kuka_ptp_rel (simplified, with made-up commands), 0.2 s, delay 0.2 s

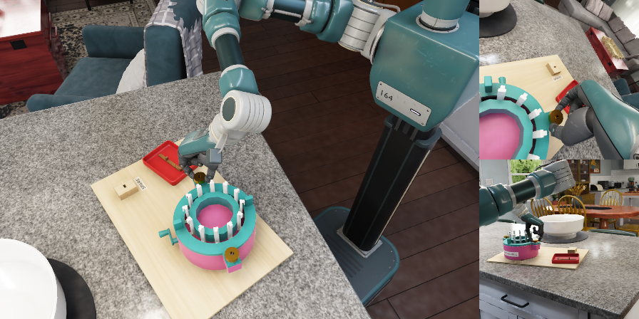R joints 110 38 -114 107 -108 94 -51, 550 -162 107, 3 5 -100, 50 -86 -3, 10, tips 14 29 124, 16 65 125, 7 43 66, -10 40 58, -21 40 53. Torso joints 718. Base. Camera 785 282 721, -41 -52 -75, -78 62 -1

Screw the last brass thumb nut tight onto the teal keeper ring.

PTP_REL {A1 0.03, A2 -0.19, A3 -0.09, A4 -0.03, A5 0.01, A6 0.24, A7 0.35}
GRIP(0.0)
SET_middle({middle_x 0.0, middle_y 1.0, middle_z -1.5})
SET_little({little_x -0.4, little_y 0.9, little_z -0.7})
